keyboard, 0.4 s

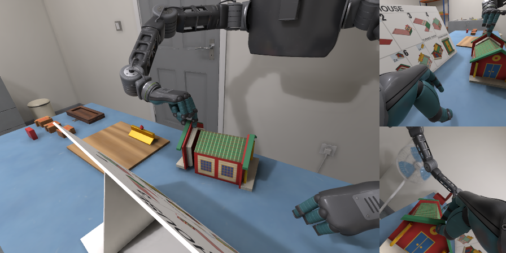R -11 268 493, 41 85 -32, 77 -52 -38, 0, tips 18 39 123, 16 56 124, 7 45 63, -10 43 56. L 222 338 248, -7 88 46, 99 0 16, 27, tips 15 -17 124, 15 -76 125, 6 -43 74, -10 -41 66. Base. Camera 397, -3 48 87, 100 5 0

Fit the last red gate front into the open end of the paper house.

R> s1 q1
